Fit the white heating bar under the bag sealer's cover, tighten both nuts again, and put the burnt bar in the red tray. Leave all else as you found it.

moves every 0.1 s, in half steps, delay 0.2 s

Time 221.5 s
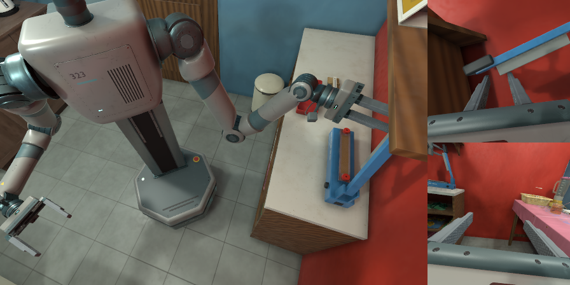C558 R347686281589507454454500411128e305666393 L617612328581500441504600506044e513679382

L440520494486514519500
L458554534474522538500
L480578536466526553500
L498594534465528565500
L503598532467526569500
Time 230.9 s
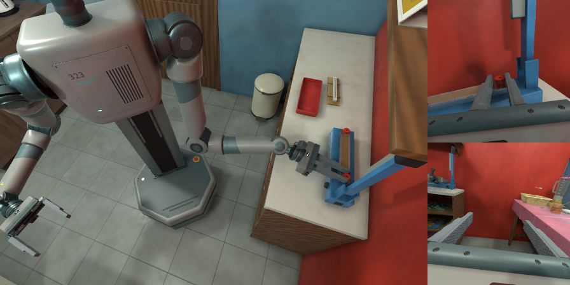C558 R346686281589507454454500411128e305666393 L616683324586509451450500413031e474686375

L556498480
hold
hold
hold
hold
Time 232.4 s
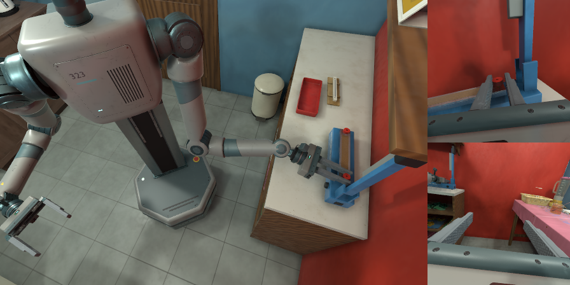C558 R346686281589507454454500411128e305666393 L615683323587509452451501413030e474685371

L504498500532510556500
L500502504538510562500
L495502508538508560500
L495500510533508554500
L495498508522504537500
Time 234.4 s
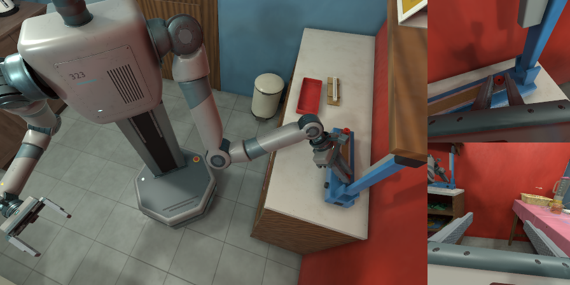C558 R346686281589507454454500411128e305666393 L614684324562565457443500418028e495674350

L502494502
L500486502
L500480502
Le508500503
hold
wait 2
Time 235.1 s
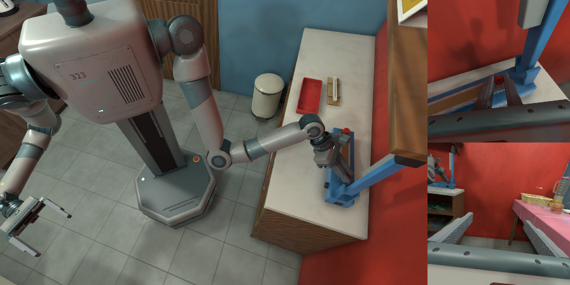C558 R347686281589507455454500411128e305666393 L615682323562566458443500417023e496674350

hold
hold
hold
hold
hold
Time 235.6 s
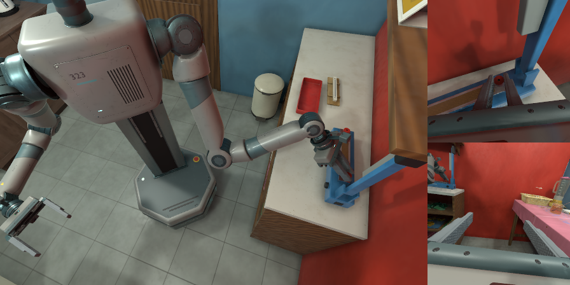C558 R346686281589507454454500411128e305666393 L614681324563565457443500418023e496674351

L481494530
L462488560
L440490594
L428502611e453536561
L428536609e436540574
L437568598
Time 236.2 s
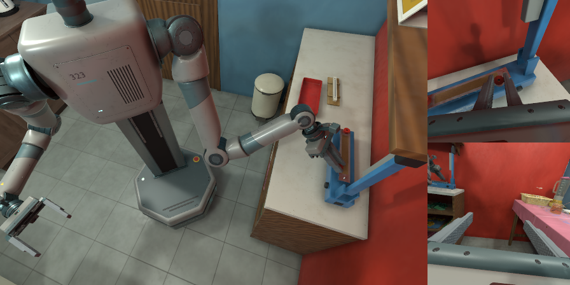C558 R346686281589507454454500411128e305666393 L607680334563565457444500417023e493677354

L454594574
L469602551
L481588528
L493564513
L498536504
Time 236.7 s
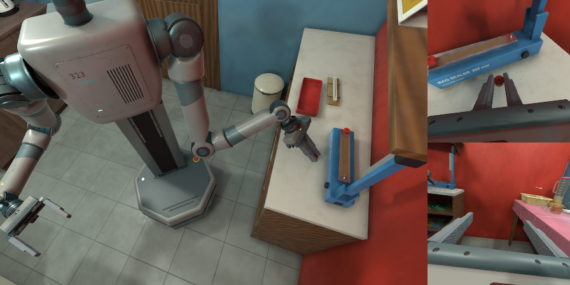C558 R346686281589507454454500411128e305666393 L596694351562565457443500418023e478684368

hold
hold
hold
L500500502500500500521
hold
hold
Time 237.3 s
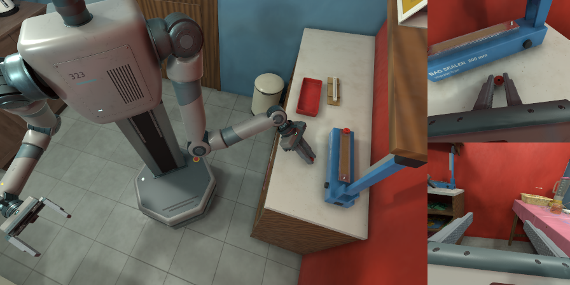C558 R346686281589507454454500411128e305666393 L595703352563565457443500418023e474685370

hold
L502494502
L502474500
L504448504e524500501
L520422524496500496500
L539410550493500491500
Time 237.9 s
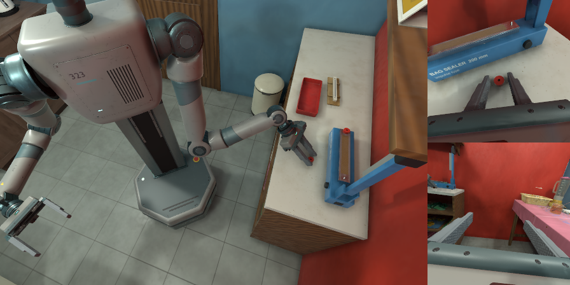C558 R346686281589507454454500411128e305666393 L595702352563565457443500418044e474685370

L558414576489500487500
L569424592490498485500
L576430600488498483500
L578436599488498483500e575496572
L587448592488498483500
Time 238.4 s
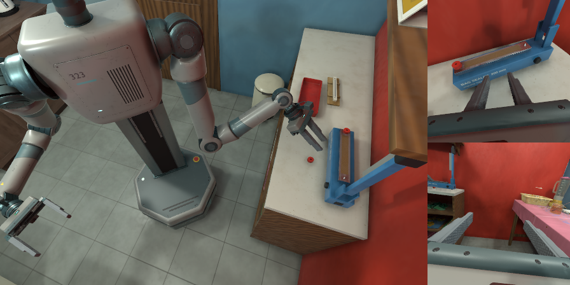C558 R346686281589507454454500411128e305666393 L604684363567559454444500417044e487685377

L593470574490498483500
L595508534493498487500
L587540493
L572552469
L554546467
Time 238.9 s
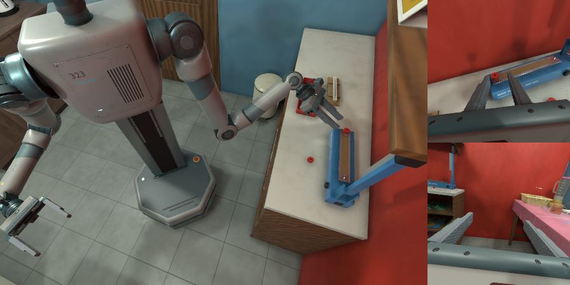C558 R346686281589507455454500411128e305666393 L621675380573547451444500417044e503683389

L531528477
L513512489
hold
hold
hold
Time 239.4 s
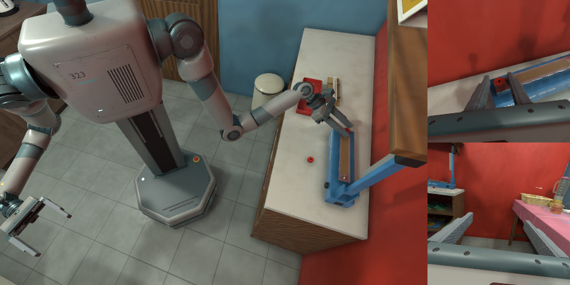C558 R347686281589507454454500411128e305666393 L635684376574545451445500417044e508681386

L500500500498500500460
L500500500498500500460
L500500500500500500473
L500500502500500500500
L500500502500490500500
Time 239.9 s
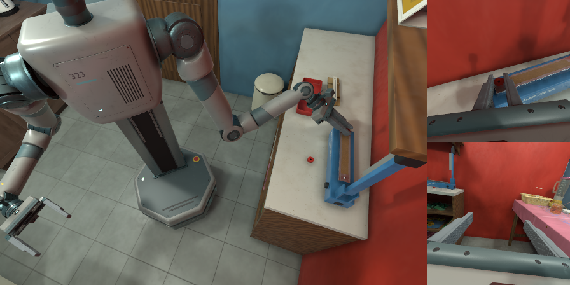C558 R346686281589507454454500411128e305666393 L634684375574545451445500417024e508681386

L502500504500470500500
L503500506500452500500
L503500506500442500500
L503500506500442500500
L501500508500442500500
L501500508500442500500
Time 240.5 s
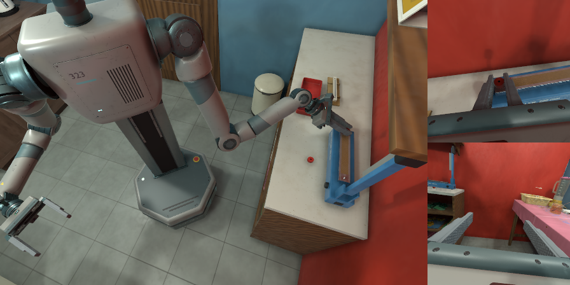C558 R346686281589507454454500411128e305666393 L635684376584545470466500406024e503680370

L501500510500442500500
L499500510500442500500e501406355
L499500510500442500500
L497500506500454500500
L498500504500474500500
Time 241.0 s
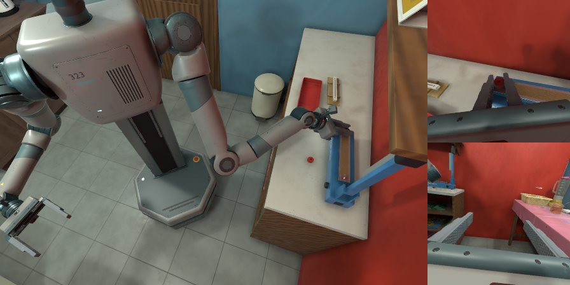C558 R346686281589507454454500411128e305666393 L635684377589545506506500400024e499665337

hold
hold
hold
hold
L498500502500500500510
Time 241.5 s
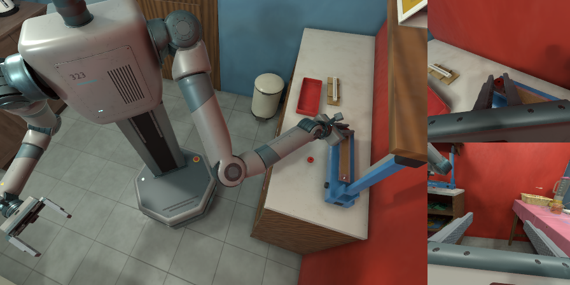C558 R346686281589507455454500411128e305666393 L635684378585544528531500405023e502652323

L498500502500500500506
hold
hold
L502500502500508496500
L502500502501524488500e469570561
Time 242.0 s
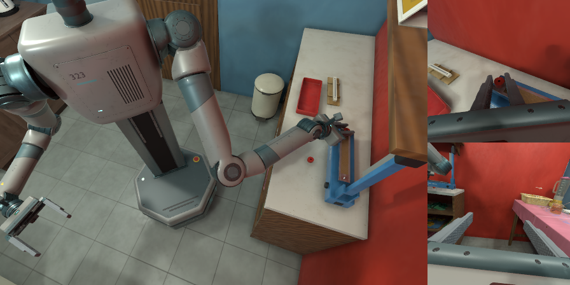C558 R346686281589507454454500411128e305666393 L635684378585544528531500405029e501652323

L500500502504542478500e451610607
L498496500503552472500e445624643
L498496498501556468500e446624671
L496496496499556468500
L494496495497556470500
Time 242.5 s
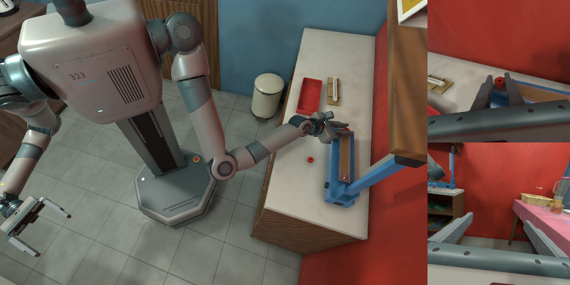C558 R346686281589507455454500411128e305666393 L635684378592537515516500401029e495667337

L492498497497552472500
L492498497495548475500
L493502505494536481500
L500500516
L521500512498510496500
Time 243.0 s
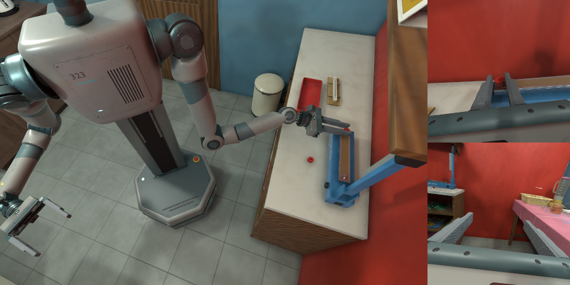C558 R346686281589507455454500411128e305666393 L634683377595514473473501404029e487686383

L551500497
L580500482
L599500474
L582500468
L544500464
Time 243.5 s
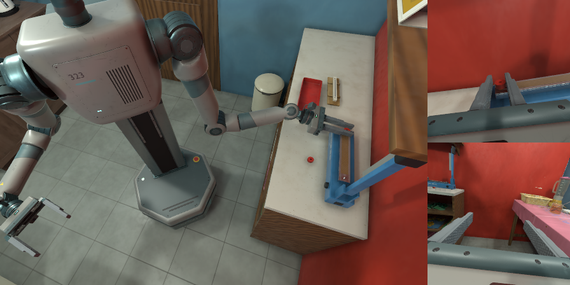C558 R346686281589507454454500411128e305666393 L639683375592509462462500407031e493686398

L492500477
L444498500
L409496529
L388496537
L407496541
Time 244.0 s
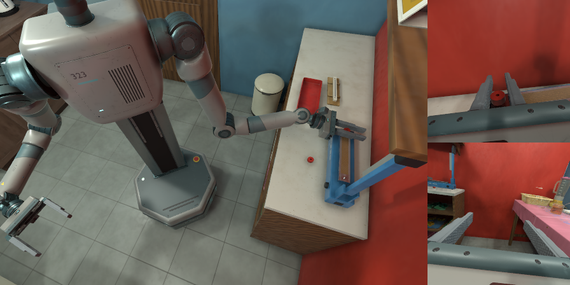C558 R347686281589507455455500411128e305666393 L646684371593509464464500407030e499685393

L451498545
L507498531
L558500502
L593500476
L612498467
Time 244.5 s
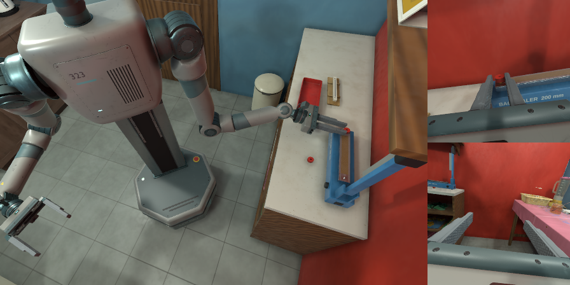C558 R346686281589507454454500411128e305666393 L631684378593509463463500407030e485688398

L592498463
L551500459
L495500475
L444498500
L407498526
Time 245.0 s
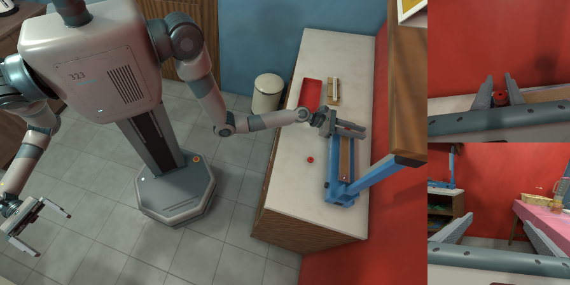C558 R346686281589507455454500411128e305666393 L649684371593509464463500407029e502684393

L390498537
L407498541
L451498543
L505498531
L552498505
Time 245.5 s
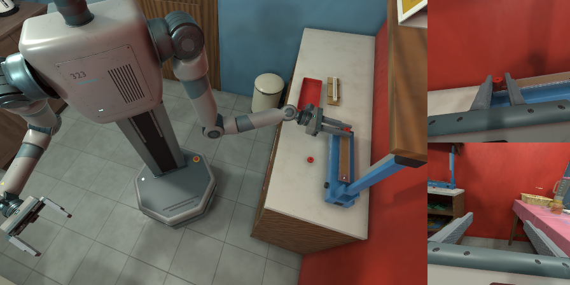C558 R347686281589507455454500411128e305666393 L635684375593509464464500407031e487688395

L582500480
L599498472
L587500479
L555500492
hold
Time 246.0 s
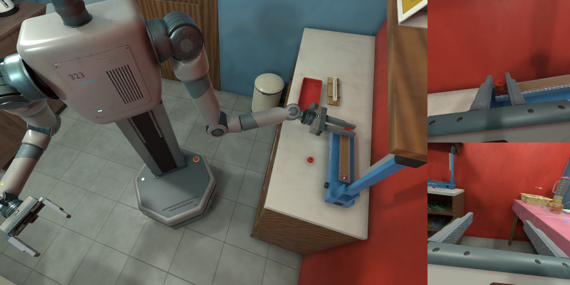C558 R346686281589507454454500411128e305666393 L641684374592509463462500407031e495686396

hold
hold
hold
hold
L499500494
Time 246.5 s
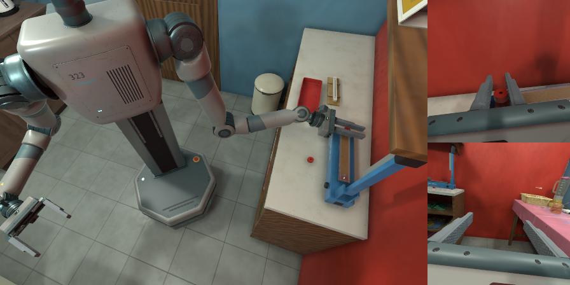C558 R346686281589507454454500411128e305666393 L648684372593509464464500407031e501684393

L490500481e489502491
L469500491e468508499
L447498509e449512511
L429498525e434514519
L427496527e432514519
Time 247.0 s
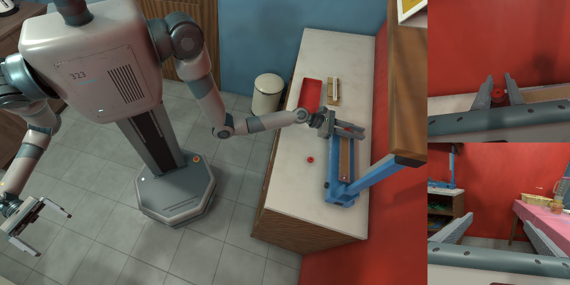C558 R347686281589507455455500411128e305666393 L646684371593509465464500407030e499685392

L449498523e452510517
L476498518500502502500e482504518
L497498510505514513500
L502500502513528528500
L502500498522540540500
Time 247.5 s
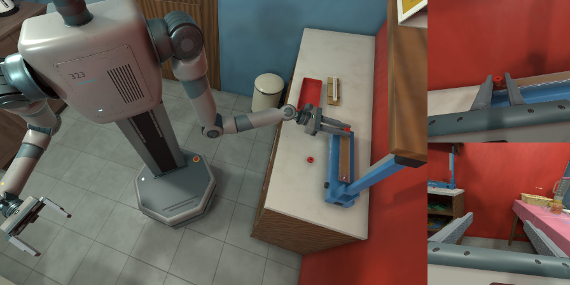C558 R346686281589507454454500411128e305666393 L634684376593510464463500407030e488687395

L498500500529548549500
L496500500535550550500
L494500503539550548500
L492500503536546540500
L493496505531538531500
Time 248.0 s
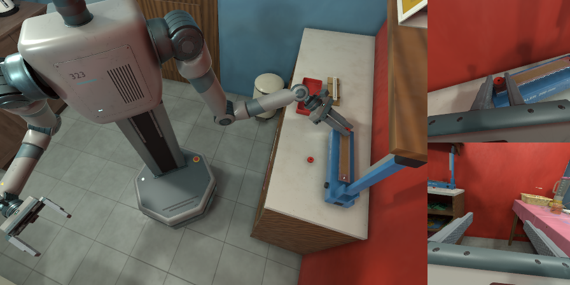C558 R346686281589507454454500411128e305666393 L634684375572541444439500421029e505682412

L494498503518524518500
hold
hold
L498496500502500500500
hold
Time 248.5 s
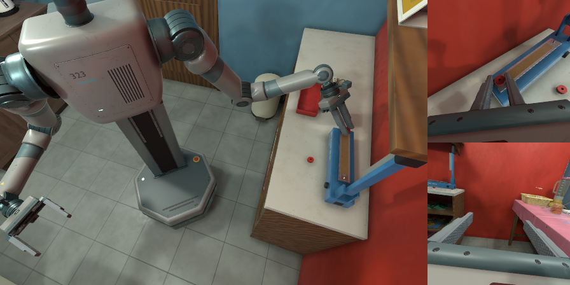C558 R347686281589507454454500411128e305666393 L633684376547565440421500439029e523671426

L500498500
L500498500500500500471
hold
hold
hold
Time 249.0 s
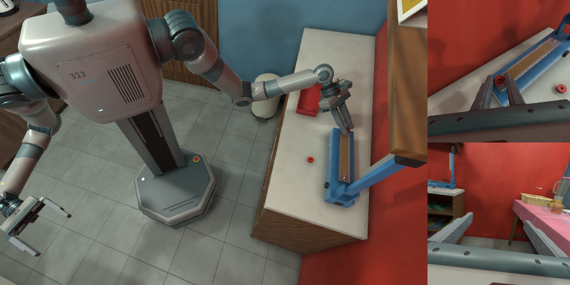C558 R346686281589507454454500411128e305666393 L633684376546566440421500439024e524671426

hold
L500490500
L500484500
L500482500
hold
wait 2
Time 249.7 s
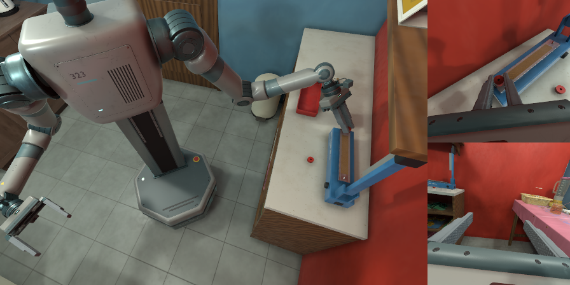C558 R346686281589507454454500411128e305666393 L633682376546566440421500439024e524670426

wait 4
L498496500
hold
hold
hold
L474492503500502500500
L445490508500506500500
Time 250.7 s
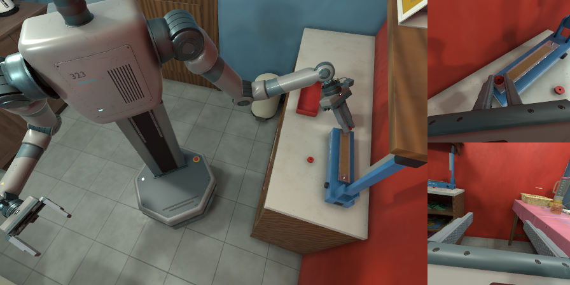C558 R346686281589507454454500411128e305666393 L633681376546566440421500439024e525670426

L410498515500510500500
L392514517498512500500
L400550516498510500500
L424580512498508500500
L453596505e431524505
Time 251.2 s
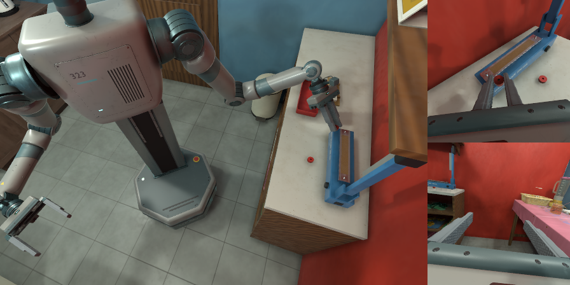C558 R347686281589507454454500411128e305666393 L620681378544565439418500442024e515674430

L472590503e452516501
L486570503e470510497
L492550501
L498528502502500500500
hold
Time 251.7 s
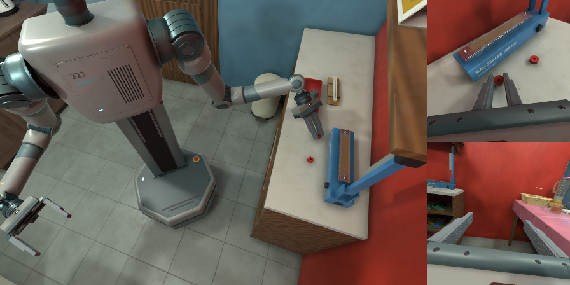C558 R346686281589507454454500411128e305666393 L609699379542565436416500445024e500679431

hold
L500498500
hold
L500498500500500500532
hold
hold
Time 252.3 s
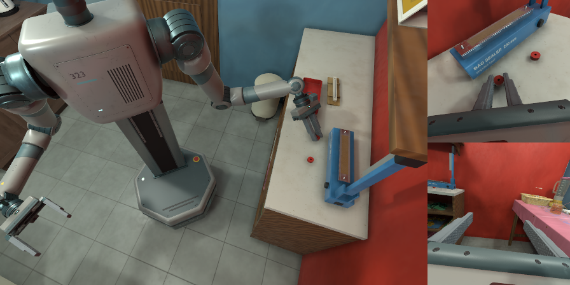C558 R346686281589507454454500411128e305666393 L609703380542565437416500445023e500680431

hold
L500496500
L500478500
L500452498500502500500
L495418485500514500500
L491394469500530500500
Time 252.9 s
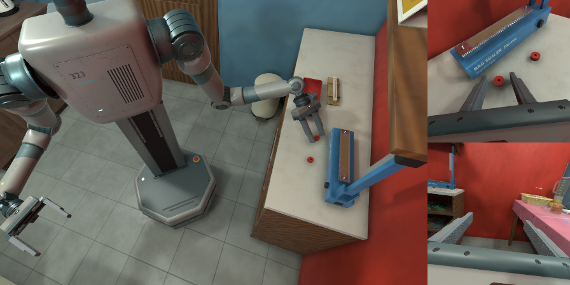C558 R346686281589507454454500411128e305666393 L609702380542565437416500445055e500680431

L489384451500550500500
L491392435502564502500
L506422422504572502500
L525456414508576503500
L547494412510572501500
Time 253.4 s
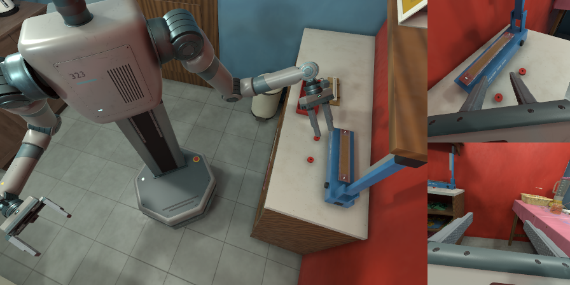C558 R346686281589507454454500411128e305666393 L608681372525566429405500468056e516671436

L559516416510568499500
L558534428510558497500
L550542443508546497500
L534546463506530497500
L516548482
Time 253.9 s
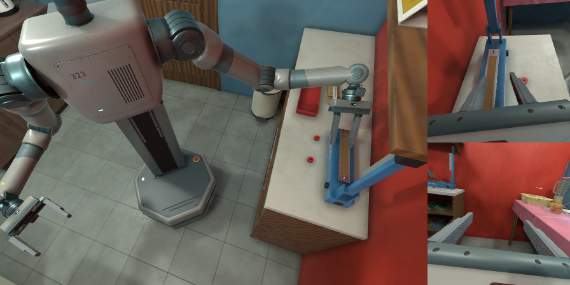C558 R347686281589507454454500411128e305666393 L617679353485571431402499521056e549650427

L505538494
hold
hold
hold
L498498500500500500460
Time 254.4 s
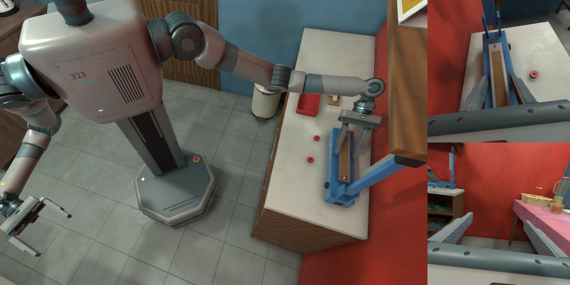C558 R347686281589507455454500411128e305666393 L622688349476573435406500534055e557644418

L498498500500500500460
L498498502500500500460
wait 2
L498488500
L496476500
L490458503
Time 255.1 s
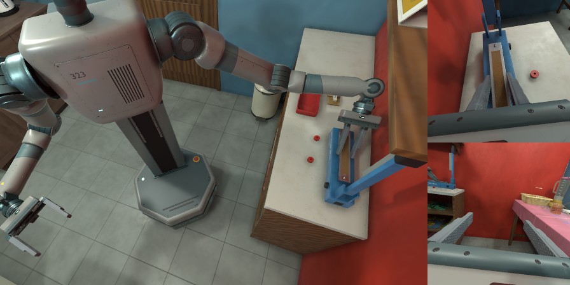C558 R347686281589507454454500411128e305666393 L622688349476573435406500534039e557644418

L475446507
L442452518
L403468528
L373490537
L361500542
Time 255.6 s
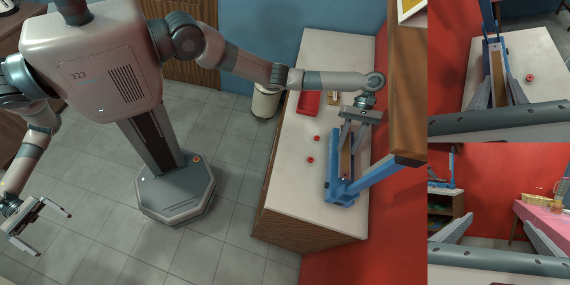C558 R347686281589507454454500411128e305666393 L619681349477573436406500534039e555645422

L359504542e401552582
L359508540e404534595
L378532534e414516596
L405568524e421520568
L442592514
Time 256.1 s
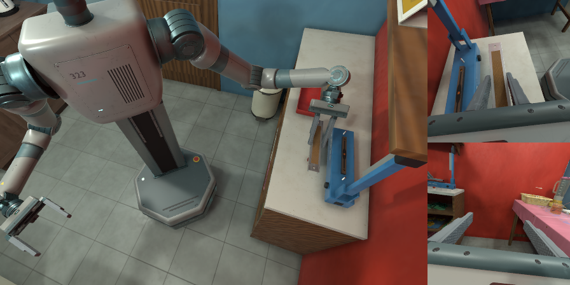C558 R347686281589507454454500411128e305666393 L592680357478573436406501533039e534658440

L473600505
L492584501
L498562500
L498536502
hold
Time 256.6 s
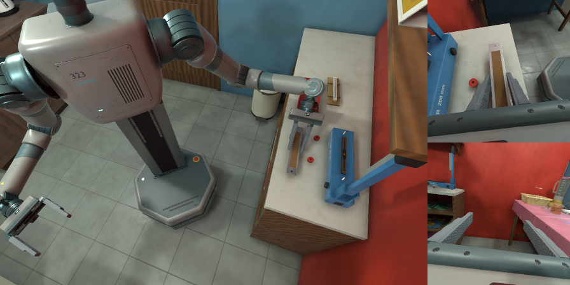C558 R346686281589507454454500411128e305666393 L577696361476572435406500534039e521663447

hold
hold
L500500500500500500517
hold
hold
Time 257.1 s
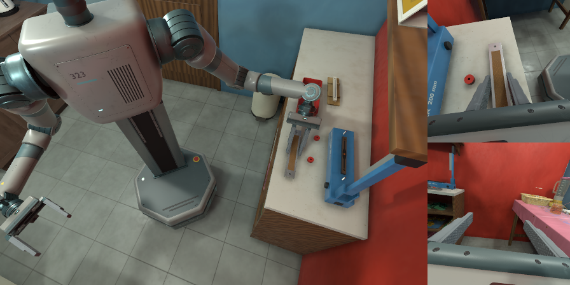C558 R346686281589507454454500411128e305666393 L577703362476573435406500534039e520664447

hold
L500492500
L500472500
L500444500
L504408498
L519390494
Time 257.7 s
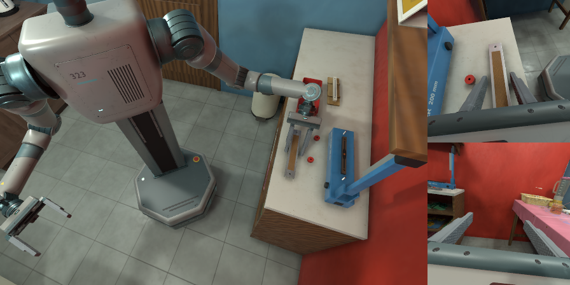C558 R346686281589507454454500411128e305666393 L577701362476573435406500534056e520664447

L558398484
L597424472
L629454463
L639476460
L643490461
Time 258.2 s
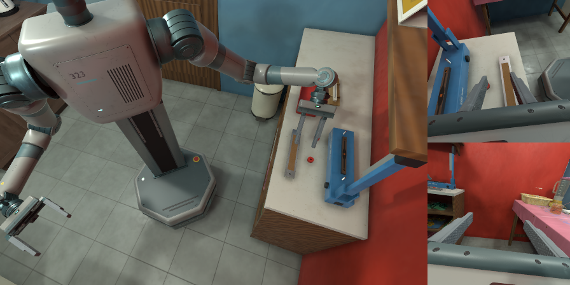C558 R346686281589507454454500411128e305666393 L585682359477573435406500534056e532656446

L636502464
L618520470
L589538477502498496500
L550548487
L521546496
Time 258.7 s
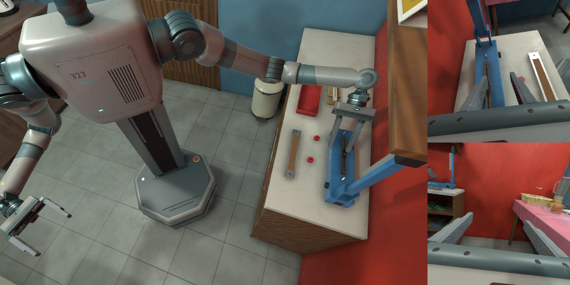C558 R347686281589507454454500411128e305666393 L613679352475572435406499535056e555642429

L502532500
hold
hold
hold
L498498500500500500460
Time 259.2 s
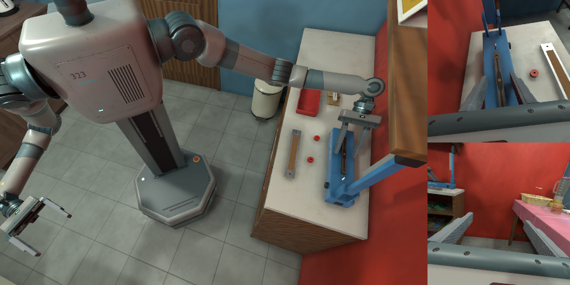C558 R347686281589507454454500411128e305666393 L622688349477573436406500534056e558640423

L498498500500500500460
L498498502500500500460
L498496502500500500483
hold
L498486500
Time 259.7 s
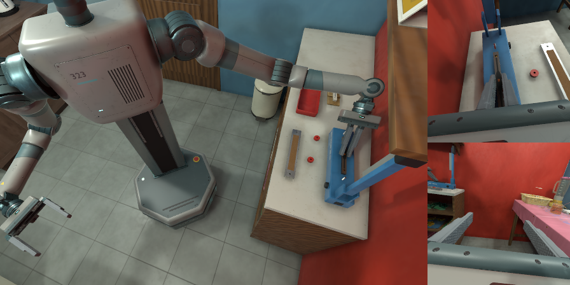C558 R347686281589507454454500411128e305666393 L622688349477573436406500534015e558640423

L498472500
L496452502
L496440504500502498500
L494446503
L496466502
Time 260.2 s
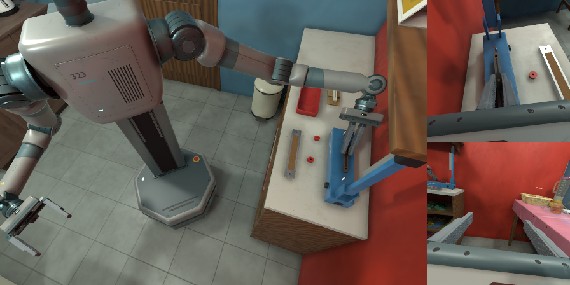C558 R347686281589507454454500411128e305666393 L622684349477573436406500534015e559639423

hold
hold
hold
hold
B497504502
B490512506
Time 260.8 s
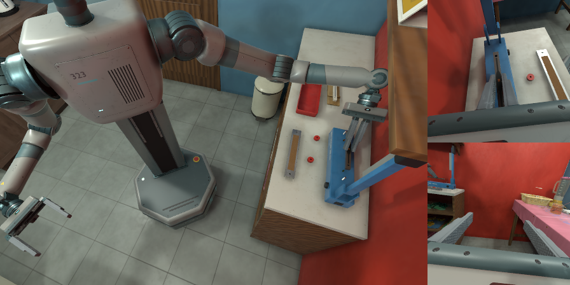C558 R347686281589507454454500411128e305666393 L621678350476573436406500535015e559637425

B481522512
B472531517
L503500508498500502500 B465539522
B460545524
B458547526
